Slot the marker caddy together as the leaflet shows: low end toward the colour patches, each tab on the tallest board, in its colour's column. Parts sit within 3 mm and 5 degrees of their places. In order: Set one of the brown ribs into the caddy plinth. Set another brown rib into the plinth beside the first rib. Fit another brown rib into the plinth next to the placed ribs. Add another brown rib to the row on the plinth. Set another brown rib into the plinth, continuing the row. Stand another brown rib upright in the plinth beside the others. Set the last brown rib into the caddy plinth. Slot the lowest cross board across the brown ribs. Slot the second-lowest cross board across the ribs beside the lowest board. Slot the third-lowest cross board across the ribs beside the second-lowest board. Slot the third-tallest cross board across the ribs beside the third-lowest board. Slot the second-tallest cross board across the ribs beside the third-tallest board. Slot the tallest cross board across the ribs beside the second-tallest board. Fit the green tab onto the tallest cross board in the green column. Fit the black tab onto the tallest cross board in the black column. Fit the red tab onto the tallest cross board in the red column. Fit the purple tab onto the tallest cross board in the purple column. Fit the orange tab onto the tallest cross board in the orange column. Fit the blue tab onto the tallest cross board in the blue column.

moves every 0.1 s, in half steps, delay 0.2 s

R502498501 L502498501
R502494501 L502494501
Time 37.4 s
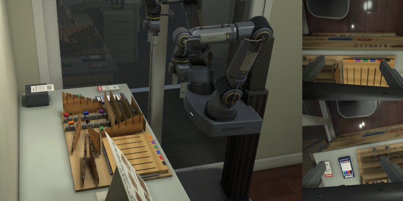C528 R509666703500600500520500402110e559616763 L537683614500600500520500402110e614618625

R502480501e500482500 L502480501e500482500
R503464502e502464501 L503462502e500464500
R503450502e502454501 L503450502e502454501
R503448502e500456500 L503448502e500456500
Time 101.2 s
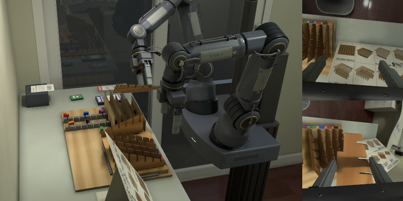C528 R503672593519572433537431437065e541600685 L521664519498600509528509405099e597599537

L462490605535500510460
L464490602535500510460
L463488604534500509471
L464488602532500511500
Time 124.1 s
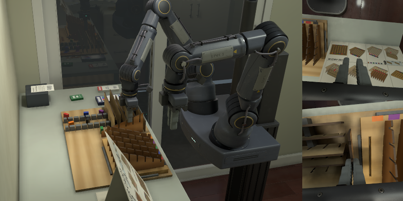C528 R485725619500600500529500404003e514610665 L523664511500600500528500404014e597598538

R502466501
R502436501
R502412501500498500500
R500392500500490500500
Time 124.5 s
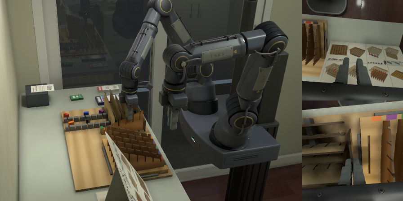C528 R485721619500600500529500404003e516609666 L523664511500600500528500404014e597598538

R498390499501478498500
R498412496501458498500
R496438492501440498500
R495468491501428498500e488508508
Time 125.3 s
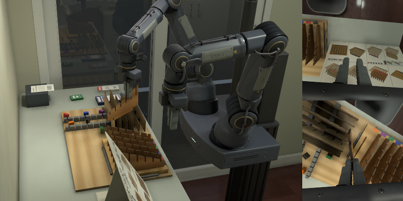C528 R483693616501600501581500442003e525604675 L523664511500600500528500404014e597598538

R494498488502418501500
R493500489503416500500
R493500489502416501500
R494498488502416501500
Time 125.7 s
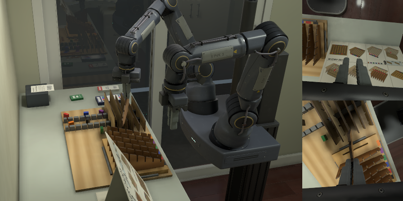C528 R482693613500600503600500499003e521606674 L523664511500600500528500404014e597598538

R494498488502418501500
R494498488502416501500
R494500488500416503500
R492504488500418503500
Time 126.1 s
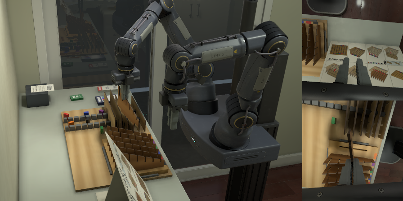C528 R480693610497600504577500564003e516609674 L523664511500600500528500404014e597598538

R493514487500416503500e472522506
R493540487500416503500
R493566487500416503500
R494584488500422503500
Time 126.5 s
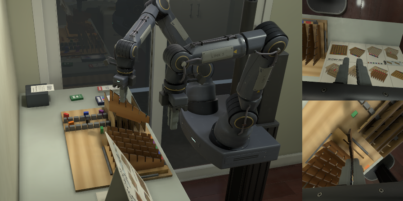C528 R478695607494600502534500594003e513612674 L523664511500600500528500404014e597598538

R496590489499430502500
R499572492499450502500
R500544497499470502500
R501520498499484502500
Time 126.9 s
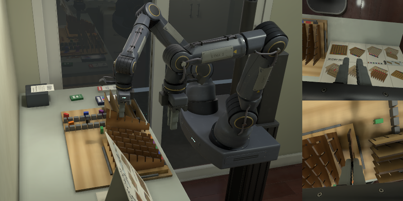C528 R477713605493600499481500598003e503620674 L523664511500600500528500404014e597598538

hold
hold
hold
R502500501
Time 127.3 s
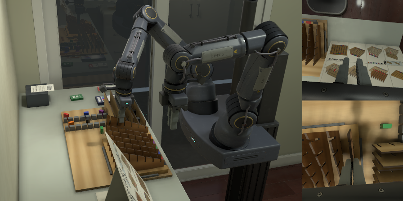C528 R477717604492600497472500596003e500624673 L523664511500600500528500404014e597598538

R502506501
R502510501502500501500
R503510502
R503508502
R506508502500500497500
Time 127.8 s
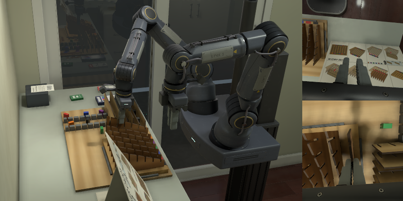C528 R477719604492600498472500596003e500624673 L523664511500600500528500404014e597598538

R506508502
R502508501501500496500
R500508500502500494500
R499510502503500493500
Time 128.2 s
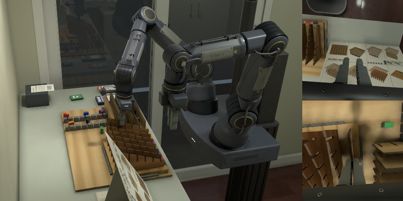C528 R477721604493600498472500596003e499625672 L523664511500600500528500404014e597598538

R499508502503500493500
R499508502501500493500
R500508500501500496500
R500508500500500497511
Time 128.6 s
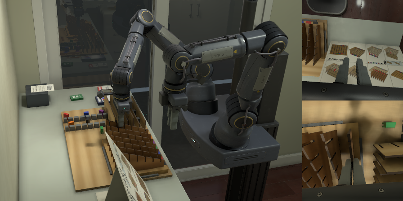C528 R476722604498600500472499596003e497627671 L523664511500600500528500404014e597598538

hold
R502504501500500500500
hold
hold
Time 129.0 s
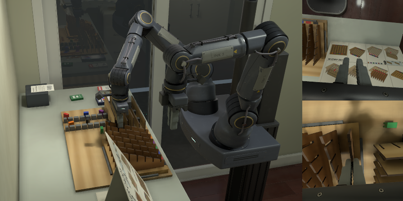C528 R476723604500600500472500596003e496629671 L523664511500600500528500404014e597598538

hold
hold
hold
hold
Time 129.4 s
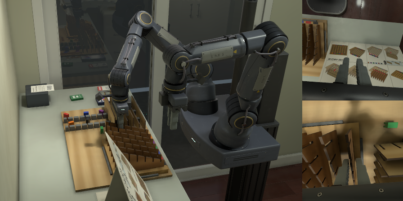C528 R476724604500600500471500596014e496629670 L523664511500600500528500404014e597598538

R500486503
R500470503
R502456501
R503450505500504500500
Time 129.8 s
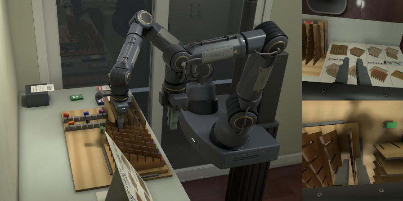C528 R476721604500600500471500596014e497628671 L523664511500600500528500404014e597598538

R507466521500516500500
R509484540500532500500
R513498570500552500500
R516500592500570500500
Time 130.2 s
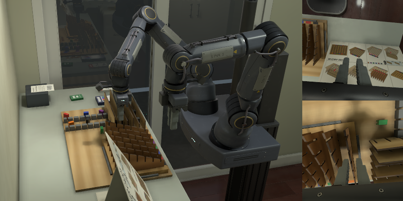C528 R477714608500600500483500599014e501623675 L523664511500600500528500404014e597598538

R520498606500582500500
R521498611500586500500
R522500610500586500500
R522500610500586500500
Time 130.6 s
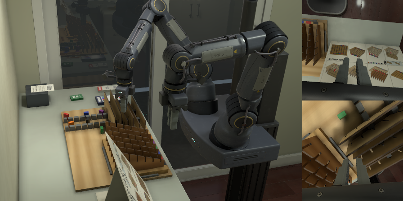C528 R480714626500600500531500595014e510616683 L523664511500600500528500404014e597598538

R522498610501586498500
R520500603501580498500
R517506588500568500500
R513516570500554500500
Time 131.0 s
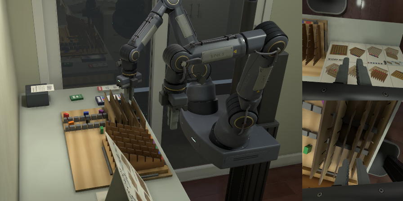C528 R484714649500600500581500559014e526608691 L523664511500600500528500404014e597598538

R510540539500530500500
R503560518500514500500e460524512
R503556505
R502538501
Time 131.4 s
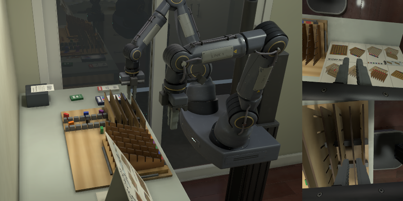C528 R486723661500600499596500528014e530608694 L523664511500600500528500404014e597598538

R503518500
hold
hold
hold
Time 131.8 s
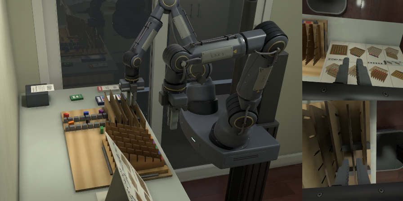C528 R486728661500600500596500528014e526610695 L523664511500600500528500404014e597598538

hold
R502508501
R503518500
R503532500
R503542500
R502538501
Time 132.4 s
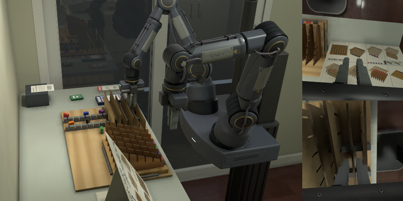C528 R486730661500600500596500528014e524611695 L523664511500600500528500404014e597598538

R502524501
hold
R503502500
hold
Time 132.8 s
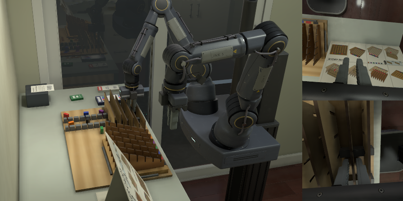C528 R486738661500600500596500528014e518615694 L523664511500600500528500404014e597598538

R502500501501500498486
R502498501
hold
hold
hold
